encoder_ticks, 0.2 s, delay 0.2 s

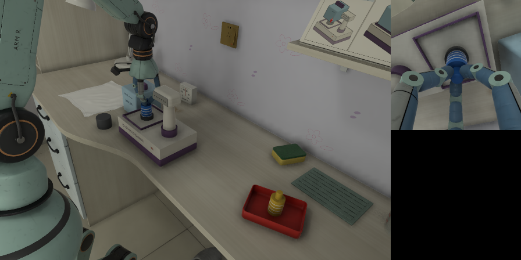R joints 10 5 114 3 49 -30, 388 -63 142, 1 1 -100, 95 31 1, 11, tips 0 -12 146, 13 7 146, -12 7 146. Torso joints 156. Base. Camera -313 -579 587, 76 35 -55, 44 -90 4
2156,2108,3349,2081,2605,1712,11,0,-12,146,13,7,146,-12,7,146,156,0,0,2048

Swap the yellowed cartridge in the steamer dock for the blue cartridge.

2155,2139,3370,2084,2552,1710,0,0,0,140,-3,-2,137,4,-2,136,156,0,0,2048
